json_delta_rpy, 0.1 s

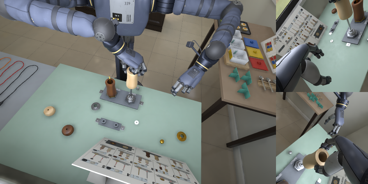R 437 63 262, 0 0 -100, 9 100 0, 44, tips 15 16 124, 24 76 125, 6 76 125, -10 42 56, -22 42 51. L 472 298 193, 0 0 -100, -64 77 0, 66, tips 15 -6 124, 24 -87 125, 7 -87 126, -10 -40 66, -21 -39 60. Base. Camera 847 41 711, -55 8 -83, 1 100 9

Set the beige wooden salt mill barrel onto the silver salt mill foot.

{"right": {"position": {"x": -0.2, "y": 0.2, "z": -12.4}, "grip": 0.31}}
